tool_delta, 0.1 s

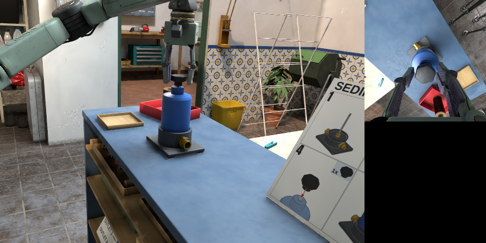R 1 163 878, 0 100 0, -98 0 18, 51. Base. Camera 371, 2 32 95, 100 -7 0

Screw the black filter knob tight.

R500500500500500446500 B500500500
